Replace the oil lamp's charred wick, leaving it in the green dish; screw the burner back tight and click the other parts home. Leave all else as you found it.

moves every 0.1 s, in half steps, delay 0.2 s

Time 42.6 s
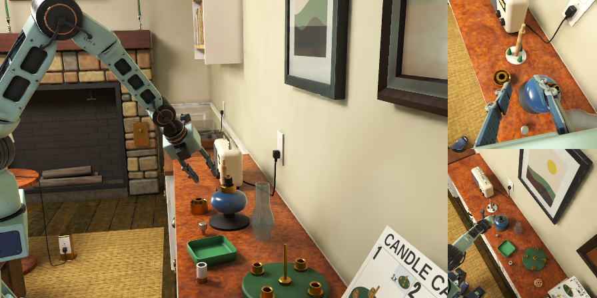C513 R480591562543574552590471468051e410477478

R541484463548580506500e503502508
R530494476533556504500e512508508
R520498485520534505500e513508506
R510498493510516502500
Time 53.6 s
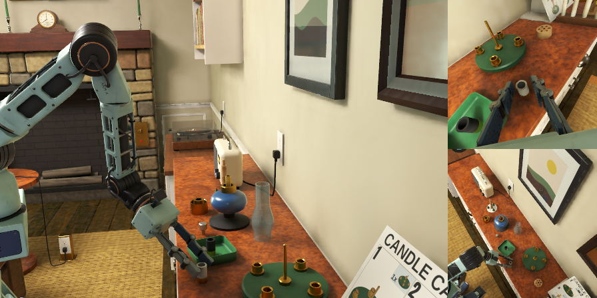C513 R480622476567560457446500416027e432497475

hold
R500496500
R499486502
R499474502
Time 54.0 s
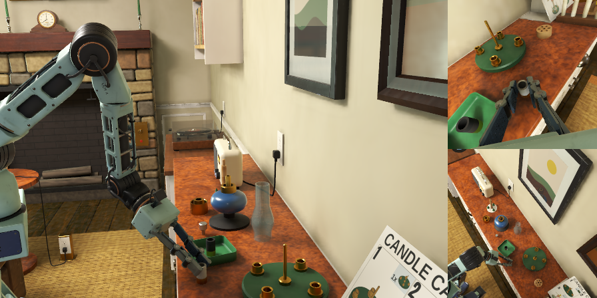C513 R480621476567560457446500416023e432497475

R500456500
R500448500
R498456499
R500472500
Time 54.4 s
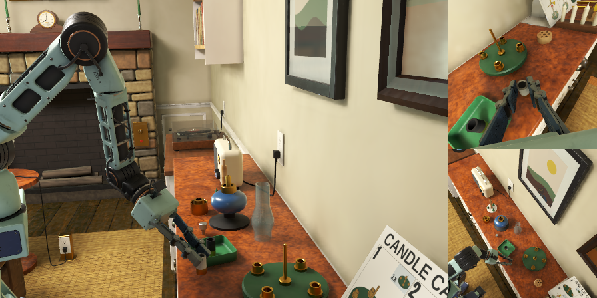C513 R480613476567560457446500416023e425489475

hold
R500498500
hold
hold
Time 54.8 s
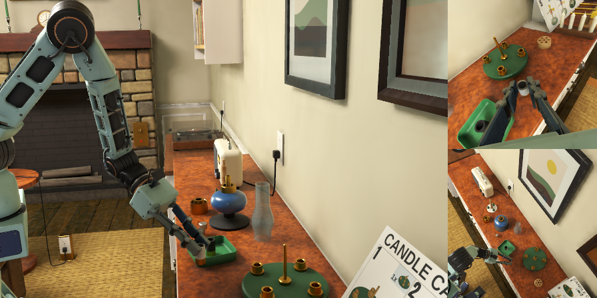C513 R480609476567560457446500416023e422485475

R502484501500498500500
R504464506500494500500
R512442523500486500500e443454496
R525426542500478500500e426448500
R534424561500472500500
